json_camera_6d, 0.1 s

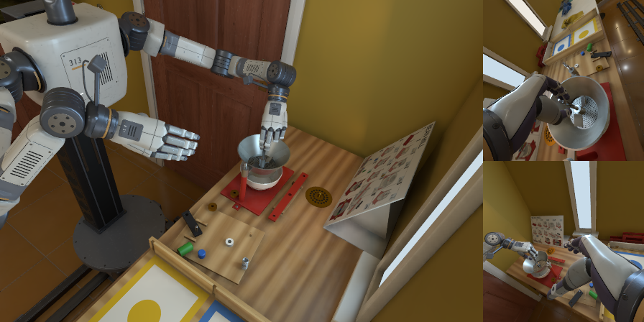R -157 -67 719, 33 0 94, 89 33 -31, 96, tips 15 -12 123, 21 106 124, 4 106 125, -13 107 122, -28 104 102. L 78 -57 1027, -7 78 62, 16 -61 78, 18, tips 15 -31 125, 24 -63 125, 7 -63 125, -10 -41 61, -22 -39 56. Base. Camera 1686, 8 -72 -69
{"right": {"position": [-0.157, -0.067, 0.719], "rotation": [0.310, -0.944, -0.109, 0.891, 0.329, -0.314], "gripper": 0.096, "thumb": [0.015, -0.012, 0.123], "index": [0.021, 0.106, 0.124], "middle": [0.004, 0.106, 0.125], "ring": [-0.013, 0.107, 0.122], "little": [-0.028, 0.104, 0.102]}, "left": {"position": [0.078, -0.057, 1.027], "rotation": [-0.984, -0.157, 0.081, 0.161, -0.607, 0.778], "gripper": 0.018, "thumb": [0.015, -0.031, 0.125], "index": [0.024, -0.063, 0.125], "middle": [0.007, -0.063, 0.125], "ring": [-0.010, -0.041, 0.061], "little": [-0.022, -0.039, 0.056]}, "base": [0.000, 0.000, 0.000]}

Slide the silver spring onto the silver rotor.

{"right": {"position": [-0.157, -0.067, 0.719], "rotation": [0.310, -0.944, -0.109, 0.891, 0.329, -0.314], "gripper": 0.096, "thumb": [0.015, -0.012, 0.123], "index": [0.021, 0.106, 0.124], "middle": [0.004, 0.106, 0.125], "ring": [-0.013, 0.107, 0.122], "little": [-0.028, 0.104, 0.102]}, "left": {"position": [0.082, -0.081, 1.008], "rotation": [-0.984, -0.158, 0.081, 0.162, -0.607, 0.778], "gripper": 0.017, "thumb": [0.015, -0.031, 0.125], "index": [0.024, -0.062, 0.125], "middle": [0.007, -0.063, 0.125], "ring": [-0.010, -0.041, 0.063], "little": [-0.021, -0.039, 0.058]}, "base": [0.000, 0.000, 0.000]}
